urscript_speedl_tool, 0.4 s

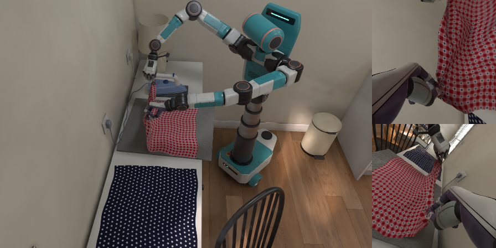R -185 1094 1448, -1 100 0, -25 0 -97, 0, tips 22 47 119, 21 61 122, 7 36 87, -9 31 82, -19 33 74. L -184 1079 1096, -58 71 -41, 73 22 -65, 0, tips 23 -49 118, 21 -63 123, 7 -36 87, -9 -31 79, -19 -32 72. Camera 1309, 1 71 70, 100 -2 0

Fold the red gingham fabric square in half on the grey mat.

speedl(in_tool([0.001, 0.008, -0.001, 0.00, 0.00, -0.01]), a=5) # right
rq_move(255) # right
set_thumb([0.000, 0.000, 0.000]) # right
set_index([0.000, 0.000, 0.000]) # right
set_middle([0.000, 0.000, 0.000]) # right
set_ring([0.000, 0.000, 0.000]) # right
set_little([0.000, 0.000, 0.000]) # right
speedl(in_tool([-0.005, 0.009, 0.002, 0.00, 0.00, 0.00]), a=5) # left
rq_move(255) # left
set_thumb([0.000, 0.000, 0.000]) # left
set_index([0.000, 0.000, 0.000]) # left
set_middle([0.000, 0.000, 0.000]) # left
set_ring([0.000, 0.000, 0.000]) # left
set_little([0.000, 0.000, 0.000]) # left
